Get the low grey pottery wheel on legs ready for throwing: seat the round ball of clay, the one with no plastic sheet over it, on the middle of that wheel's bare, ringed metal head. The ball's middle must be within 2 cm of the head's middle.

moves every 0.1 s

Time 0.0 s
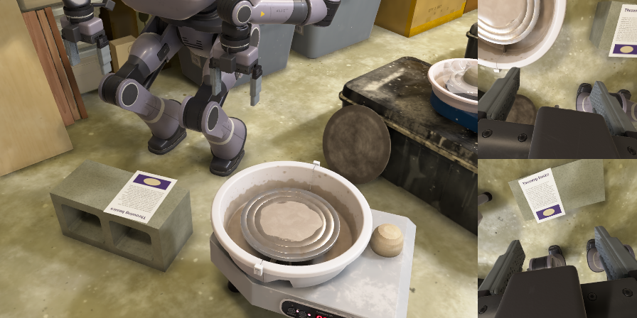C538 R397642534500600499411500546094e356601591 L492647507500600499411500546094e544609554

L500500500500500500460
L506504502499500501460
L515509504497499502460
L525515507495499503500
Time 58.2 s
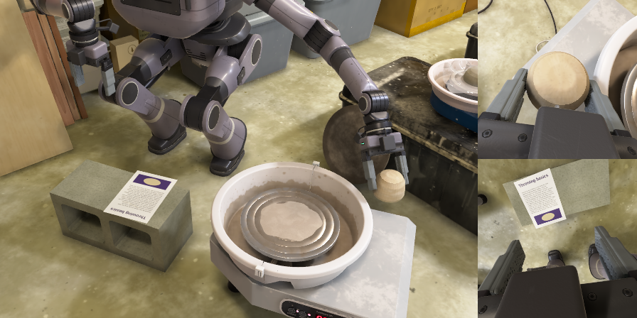C538 R397657534500600500411500546094e356616591 L588697484516572432403500477075e553643587

L463477490
L455488489
L450496488
L447499487
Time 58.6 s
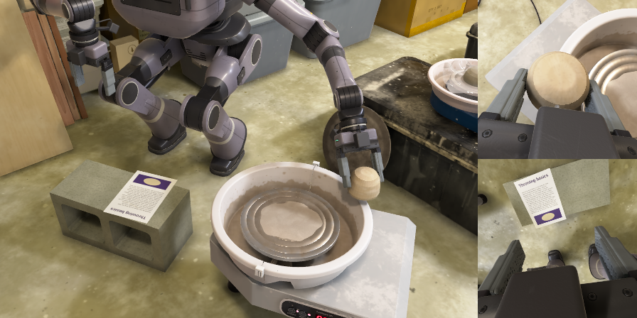C538 R397657534500600499411500546094e356616591 L569693480517572432403501477075e553645589

L447500487
L446500487
L447501487
L451504488
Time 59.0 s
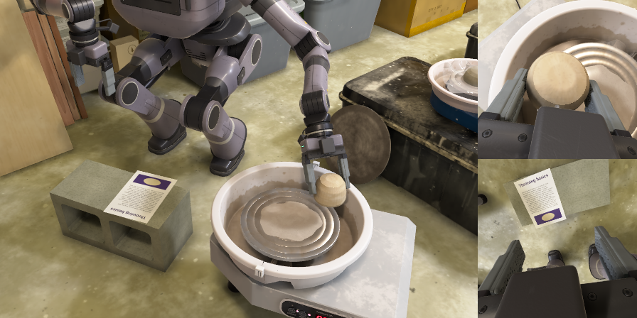C538 R397657534500600499411500546094e356616591 L547694474517572432403500477075e547651584

L453509490
L457514491
L463517491
L471520493
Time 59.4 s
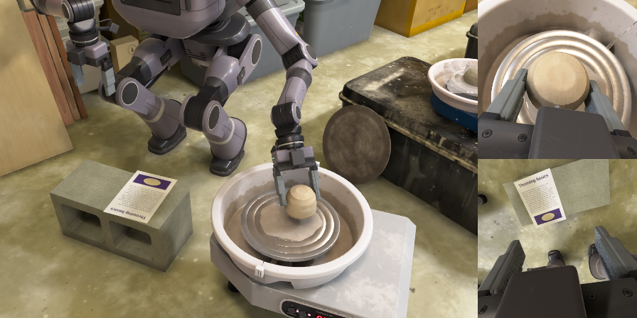C538 R397657534500600499411500546094e356616591 L530700470517572432403500477075e537658578

L478520495
L488518498
L495515500
L499511500
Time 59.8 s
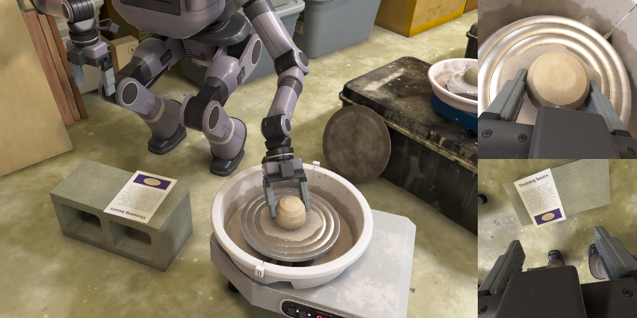C538 R397657534500600499411500546094e356616591 L526708469516572432403500477075e532662577

L499507500
hold
L500502501500501500500
hold
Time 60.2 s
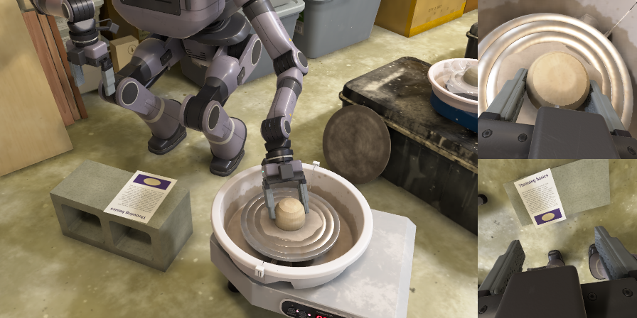C538 R397657534500600499411500546094e356616591 L526709469516571432403500477075e531662577

hold
L500499500500500500500
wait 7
L500499500500500500519
L500500500
hold
hold
hold
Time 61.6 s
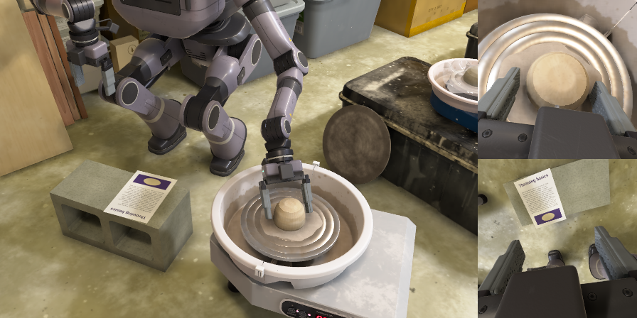C538 R397657534500600499411500546094e356616591 L526709468516572432403500477094e531662577

hold
hold
L500496502
L499489506
L498479510
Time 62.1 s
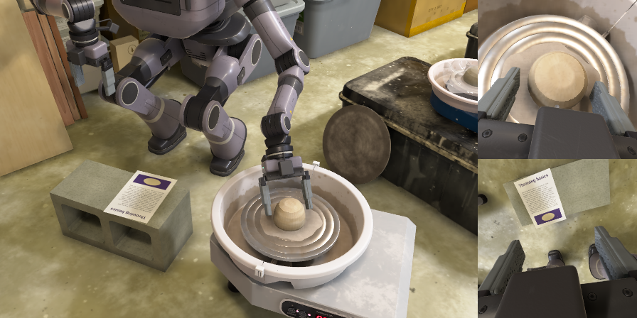C538 R397657534500600499411500546094e356616591 L526706470516572432403500477094e532662578

L497471513
L497464517
L496459520
L495455522
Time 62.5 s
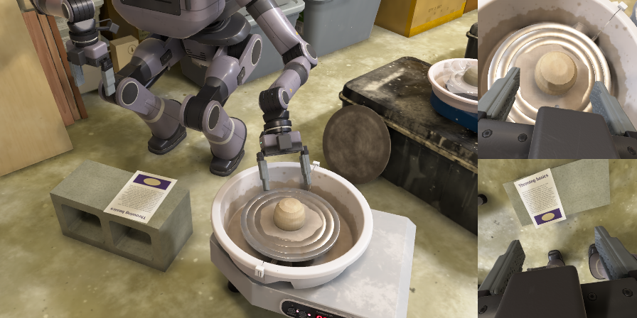C538 R397657534500600499411500546094e356616591 L524690478516571432403500478094e538659583

L494453524
L495457523
L496464519
L498477512
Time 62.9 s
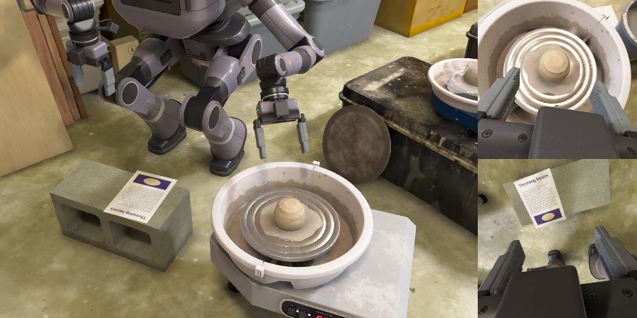C538 R397657534500600499411500546094e356616591 L522674487516571432403500478094e543656587

L499490505
hold
hold
hold
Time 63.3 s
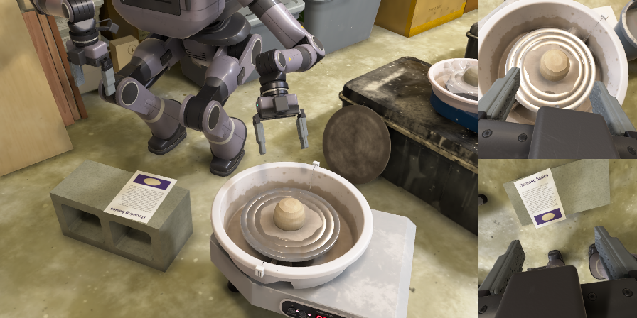C538 R397657534500600499411500546094e356616591 L522672487516572432403500478094e543656587

hold
hold
hold
hold
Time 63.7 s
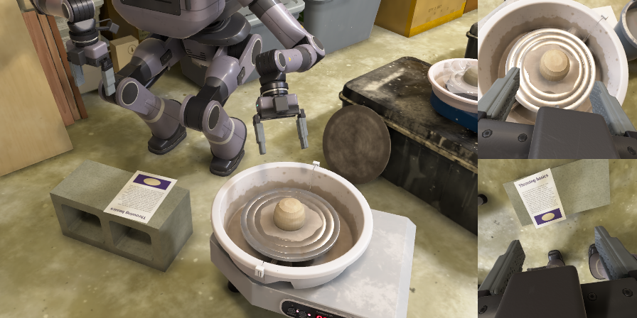C538 R397657534500600499411500546094e356616591 L522672487516572432403500478094e543656587

done
